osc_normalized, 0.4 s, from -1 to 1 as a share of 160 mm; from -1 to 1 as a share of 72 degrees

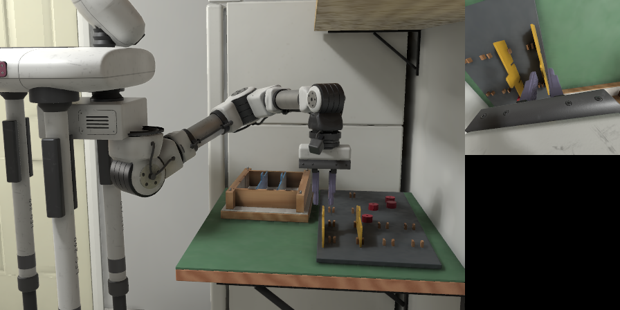R 684 -59 978, 0 0 -100, -100 1 0, 21. Base. Camera 654 -1289 1303, -14 97 -18, 99 14 -1

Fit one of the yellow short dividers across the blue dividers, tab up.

[0.001, 0.000, -0.128, 0.000, 0.000, 0.000, 0.61, 0.000, 0.000, 0.000]
